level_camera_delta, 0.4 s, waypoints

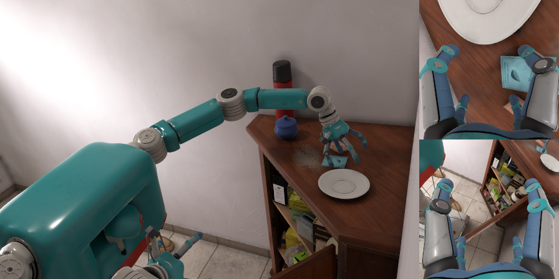R -168 650 593, 27 57 78, 75 38 -54, 126, tips 0 -73 123, 72 0 123, 0 72 123, -72 0 123. L 342 728 1041, 36 90 -26, -93 31 -20, 111, tips 0 62 123, 63 0 123, 0 -62 123, -62 0 123. Camera 1153, -8 50 86, 99 16 0

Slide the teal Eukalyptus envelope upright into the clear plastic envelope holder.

R500500500500500500500 L509511496500500499501t500500500i500500500m500500500r500500500
